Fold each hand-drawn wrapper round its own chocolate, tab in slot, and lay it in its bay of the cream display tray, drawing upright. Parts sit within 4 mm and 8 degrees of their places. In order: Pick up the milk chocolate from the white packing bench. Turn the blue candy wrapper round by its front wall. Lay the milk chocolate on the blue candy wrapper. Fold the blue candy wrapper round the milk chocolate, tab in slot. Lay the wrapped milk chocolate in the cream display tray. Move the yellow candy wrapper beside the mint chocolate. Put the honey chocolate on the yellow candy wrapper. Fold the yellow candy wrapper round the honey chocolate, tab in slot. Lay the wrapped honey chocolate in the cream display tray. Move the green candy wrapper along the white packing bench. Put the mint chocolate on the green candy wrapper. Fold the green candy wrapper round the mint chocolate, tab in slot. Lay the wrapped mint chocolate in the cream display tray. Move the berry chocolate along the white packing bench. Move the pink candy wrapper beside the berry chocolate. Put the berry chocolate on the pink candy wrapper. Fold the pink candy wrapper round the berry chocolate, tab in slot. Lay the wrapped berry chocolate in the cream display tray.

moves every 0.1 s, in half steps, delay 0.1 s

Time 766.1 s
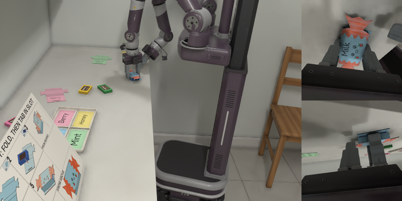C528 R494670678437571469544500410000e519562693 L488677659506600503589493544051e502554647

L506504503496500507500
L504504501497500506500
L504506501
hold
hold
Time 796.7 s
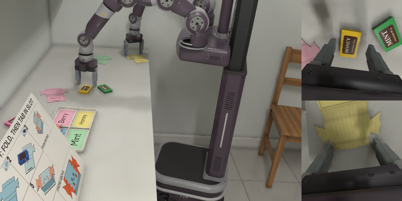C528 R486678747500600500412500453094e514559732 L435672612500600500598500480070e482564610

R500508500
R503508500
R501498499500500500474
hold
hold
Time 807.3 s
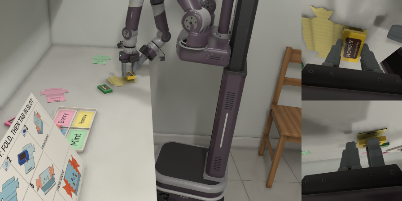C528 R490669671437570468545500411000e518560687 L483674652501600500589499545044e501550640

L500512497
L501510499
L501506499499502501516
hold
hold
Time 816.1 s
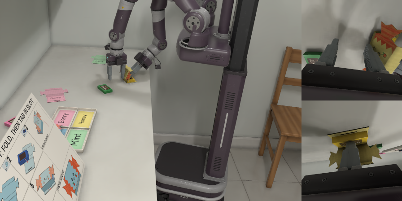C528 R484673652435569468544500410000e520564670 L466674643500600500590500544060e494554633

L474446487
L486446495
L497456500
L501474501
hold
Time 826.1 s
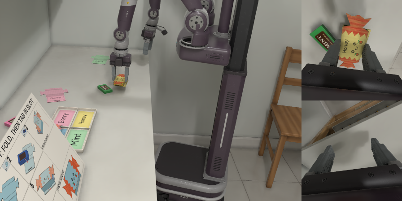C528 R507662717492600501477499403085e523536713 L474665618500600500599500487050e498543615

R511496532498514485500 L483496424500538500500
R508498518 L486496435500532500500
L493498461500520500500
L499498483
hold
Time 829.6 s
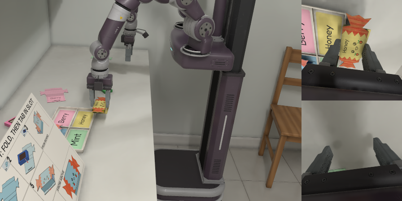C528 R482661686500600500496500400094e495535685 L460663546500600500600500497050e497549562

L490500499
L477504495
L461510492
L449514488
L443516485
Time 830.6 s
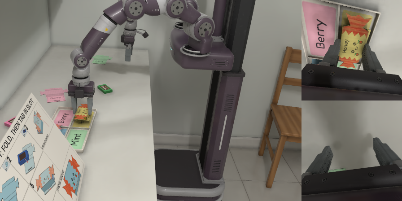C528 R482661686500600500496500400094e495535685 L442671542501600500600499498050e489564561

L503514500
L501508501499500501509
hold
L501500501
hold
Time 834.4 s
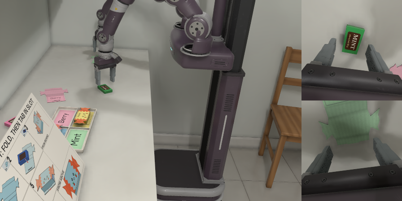C528 R440674736500600500400500506094e484567715 L457670616500600500420500440069e492553606

L501504499
hold
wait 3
L503498497
R501498496
hold
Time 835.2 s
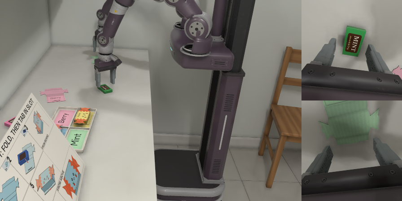C528 R440674736500600500400500506094e484567715 L457672616500600500420500440069e492555606

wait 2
R501498499
R501502499
R500508500
R500510500
R500510500
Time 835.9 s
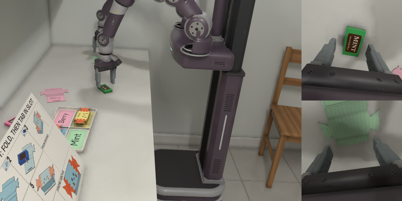C528 R440675736500600500400500506094e484568715 L457672616500600500420500440069e492555606

R500508497
R500508497
R500508497
R501510499
R501510499
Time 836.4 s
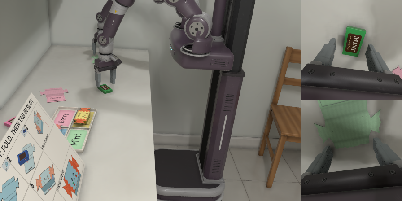C528 R439678736500600500400500506094e483571715 L457672616500600500420500440069e492555606

R501510499
R501508499
R501498499
hold
hold
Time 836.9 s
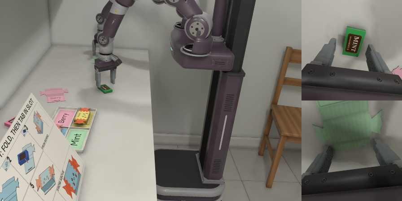C528 R439679736501600500400501506094e483573715 L457672616500600500420500440069e492555606

hold
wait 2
R501498499501500501474
hold
R501498499
hold
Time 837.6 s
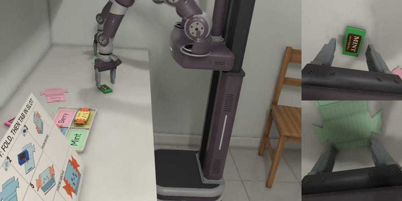C528 R439679736500600500400500505078e483572715 L457672616500600500420500440069e492555606

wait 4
L501504499500502500500
L500512497500504500500
L500522497500504500500
L501526496
L503522497500502500500
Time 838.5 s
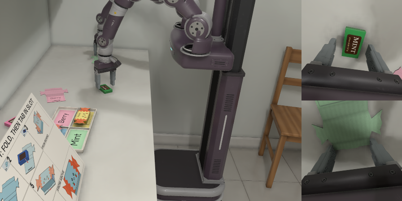C528 R439679736500600500400500506079e483572715 L456674616500600500419500441069e491557606

L501514499
hold
L501502499
hold
L501498499500500500497
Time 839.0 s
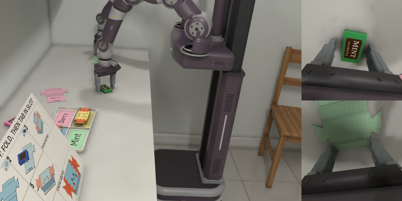C528 R439679736500600500400500506079e483572715 L456678616500600500418500442069e490560607

L501498499
L501498499500500500497
hold
L501498499501500501497
hold
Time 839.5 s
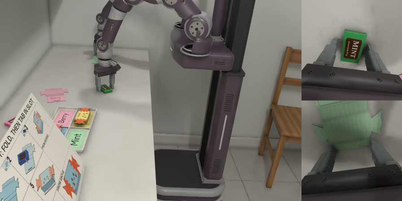C528 R439679736500600500400500506079e483572715 L456678616500600500418500442060e490560607

L501498499500500500497
hold
L503498500500500500497
hold
L503500497500500500497
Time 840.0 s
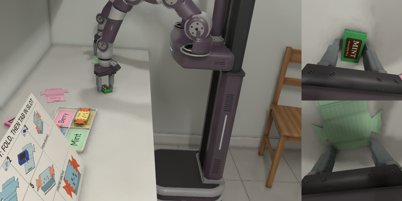C528 R439679736500600500400500506079e483572715 L456678616500600500418500442054e490560607

hold
L501498499500500500497
hold
L501498499500500500497
hold
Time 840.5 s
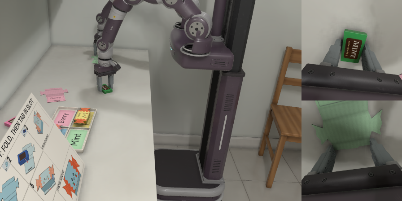C528 R439679736500600500400500506079e483572715 L456678616500600500418500442048e490560607

L501498499501500501497
hold
L501498499500500500497
hold
hold
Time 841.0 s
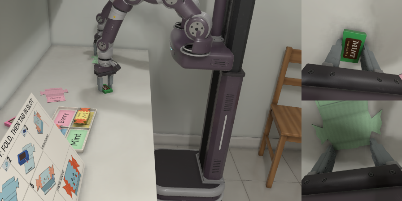C528 R439679736500600500400500506079e483572715 L456678616500600500418500442044e490560606

L501498499500500500497
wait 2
R501486499 L503488500
R501472499 L504474498
R503452497500498500500 L504454496
R505440491500496500500 L505444488
R509444470500484500500 L514450467500498500500
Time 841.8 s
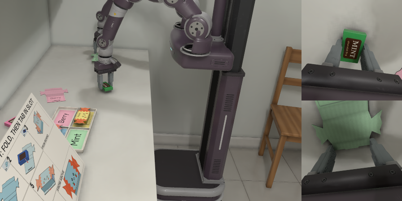C528 R439675736500600500400500505079e484568715 L457673616500600500418500442044e491556606

R515460443500470500500 L526466440500496500500
R521478413499456499500 L535482415500496500500
R527490394499448499500 L540490401500496500500
R528494387499444499500 L542494395500494500500
R528496387500442500500 L542494395500494500500
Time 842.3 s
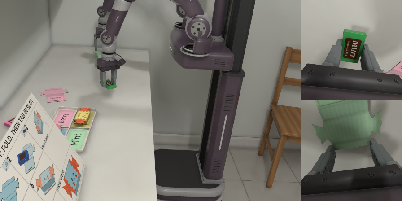C528 R442666723500600500402500481079e485555705 L462666602500600500420500440044e495547595

R529496386499440499500 L542494395499494499500
R529496386499440499500 L542494395
R528496387499442499500 L542494395497496500500
R528496387499442499500 L543496401497494500500
R528496387499442499500 L534496422
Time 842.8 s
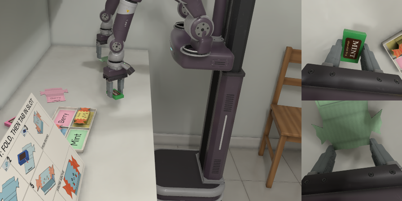C528 R450665691500600500428500430079e486548688 L473664573500600501423500437044e500543577

R531498387499440499500 L522496447499498499500
R529498386499440499500 L512498473
R528498387497440500500
R528496387497442500500 L503498500
R529496388499442499500
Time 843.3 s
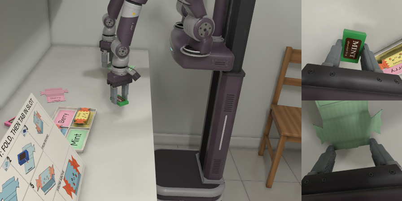C528 R456665665500600501468501405079e489546668 L478664560500600501424500435044e503542569

R529496388500442500500
R528496387497440500500
R529496386497440500500
R528496387499442499500
R529496388500442500500
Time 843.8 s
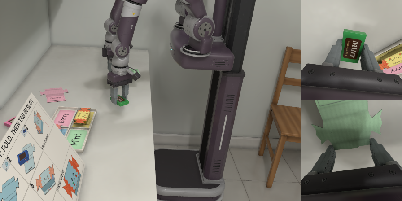C528 R463664633500600500526500403079e495547650 L478664560500600500424500435044e503542569

R527498391497444503500
R513504406491454510500 L501498501
R495512422481468521500
R478522441472484531500
R467526456463494540500
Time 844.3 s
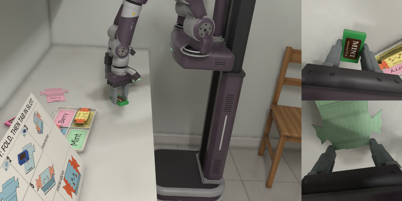C528 R467665608493600495564500423079e502551637 L478664560500600500424500435044e503542569

R465524467462498541500
R469522474462500541500
R478522480465500538500
R484524485466500537500
R487522488467500535500
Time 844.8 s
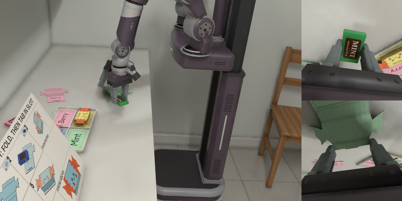C528 R459671599462586466566500425079e501557635 L478664560500600500424500435044e503542569

R490518493470502532500e485562486 Le501500501
R493514496476502526500
R496510499482500519513
R500506500491500510500
hold
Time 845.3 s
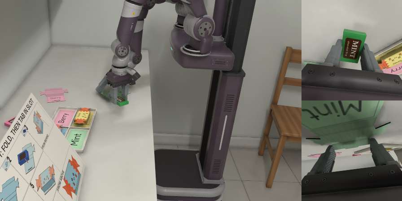C528 R456676597443565450566500425092e499570633 L478664560500600500424500435044e503542569

hold
hold
hold
R500496503
R503488506
R510478509501500499493 L502498504
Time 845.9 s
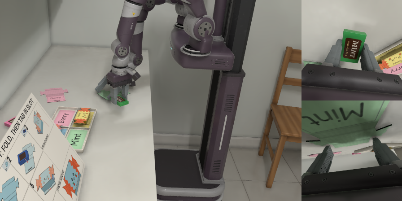C528 R456676597442563449566500425092e498572633 L478664560500600500424500435044e503542569

R525468520503500497500 L499498521
R538462532504500496473 L499496545
R555470553507500493500 L497496577
R567482569508500491474 L496498602
R561492584507500493500 L493498616
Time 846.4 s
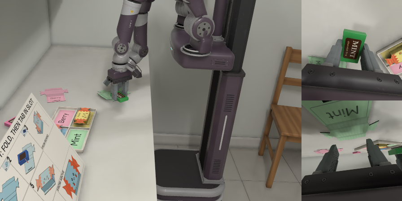C528 R466669605444568452566500425050e501562635 L477664571500600500424500435044e502542575

R549498591505500494473 L493498619
R538504598 L493498619
R528506597500500500489 L493498619
R519504580 L495502612
R514504556 L496508599
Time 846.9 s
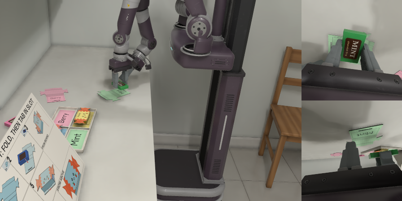C528 R476668626447571454566500425000e496560646 L476664599500600499424500435044e501542596

R508502527 L498524567
R503500508 L500538535
L500538511
L501528501
hold
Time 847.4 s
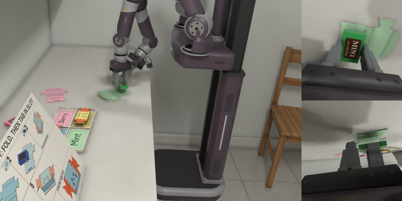C528 R477669634447571454566500425000e493562653 L475671614500600500424500435044e498548607

L501502501
R503498500 L501498501
hold
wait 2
R501500501
R500500503 L501498501
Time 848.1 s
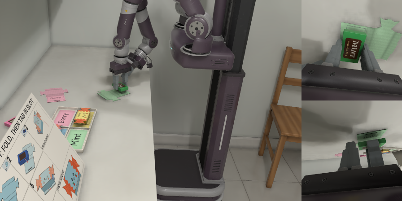C528 R477669634446571454566500425000e493562652 L475673614500600500424500435044e498550607

hold
R501498501
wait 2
L503504497
L504512493500498500500
L504518493
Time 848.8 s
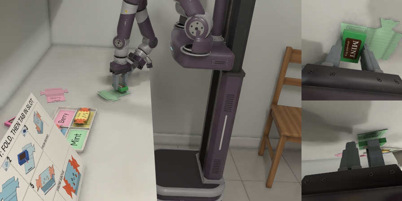C528 R477669634446571454566500425000e493562653 L475673613500600500424500435044e497550607

L501518496
L501512499
L503506500499500501516
L503504500
hold
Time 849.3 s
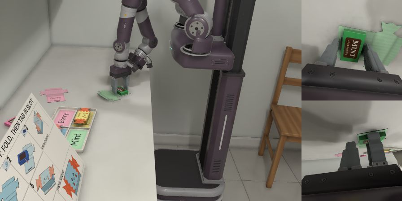C528 R477669634446571454566500425000e493562653 L475677613500600500425500434060e496554606

hold
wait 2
L501496501
L501484501
R501498499 L500472497
R501500490 L485468484
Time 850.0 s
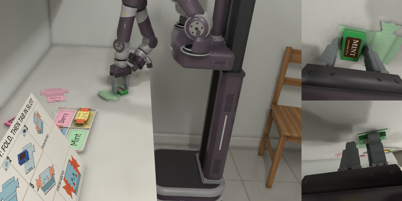C528 R477669634447571454566500425000e493562653 L475676613500600500425500434060e496553607

R501500479 L465470470
R500502462 L446480453
R499502448 L431492439
R499500439 L425500431500500500500
R500500438 L425500431
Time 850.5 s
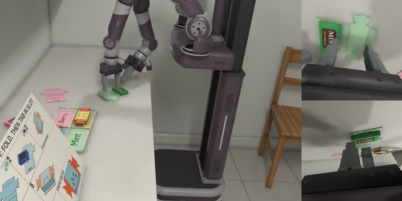C528 R477670625446571454566500425000e496562646 L463671602500600500425500434060e494551599

R501502443 L428500436
R500504453499500499500 L434504442
R502510474 L454516458
R502514491 L475526477
R501514501 L491524492
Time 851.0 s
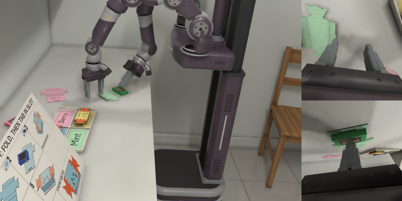C528 R476672614447571454566500424000e502562636 L447673587501600500425501434060e487558588

R500514503 L499518499
R503514503
R504516504
hold
hold
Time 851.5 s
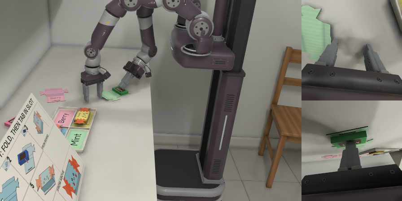C528 R476673613446569453566500425000e502565635 L446676587500600500425500434060e486562587

hold
L503506503
L506512505
L509508508
L510500509
L509492508
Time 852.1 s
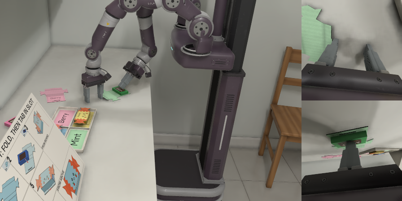C528 R476673613446569452566500425000e502565636 L447678588500600500425500434060e486564588

L507488507
L507486507
L509484508
L510484509
L513486512
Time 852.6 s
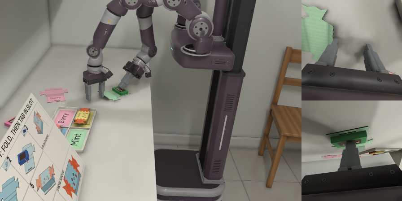C528 R476673613446569452566500425000e502565636 L448676589499600500425499434059e487560589

L515488514
L515488514
L513480512
L516472512
L522470518
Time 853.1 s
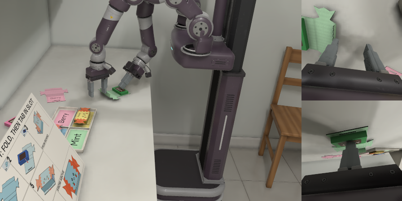C528 R476673613446569452566500425000e502565636 L451672591499600500425499434059e489556590

L528472523
L531480526
L531488526
L531498526501502499500
L529502524
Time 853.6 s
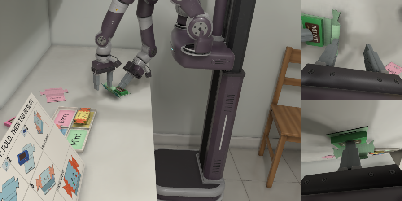C528 R476673613446569452566500425000e502565636 L456666596499600500425499434059e493549594

L528506523
L526508522
L518506513
L506504503
L494496492
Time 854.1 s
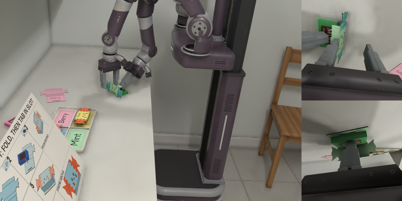C528 R476673613446569452566500425000e502565636 L463666602500600501425500434060e495548597

R503514503 L487488485
L485490486
L490498491
L490506493
L490512491
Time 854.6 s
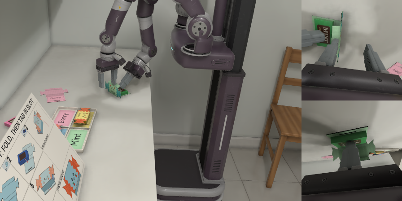C528 R476673613446569453566500425000e502565635 L461665600500600501424500435060e495547595

L488516489
L488518489
L493512493
L494506495
L482496487
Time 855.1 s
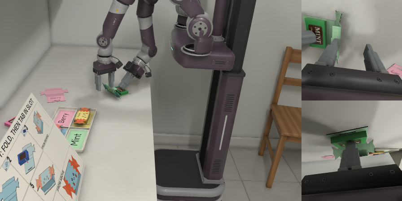C528 R476673613446569453566500425000e502565635 L458667597500600501424501435059e493550594

L469488474
L460504466
L465530470
L481556482
L499564499
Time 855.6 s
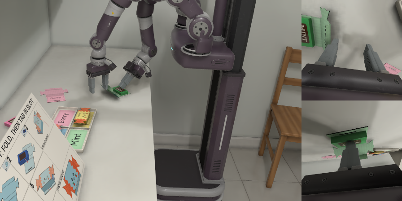C528 R476673613446569453566500425000e502565636 L451669591500600501424501435060e489554590

L516544512
L528518526
L538502535
L545500539
L538500532
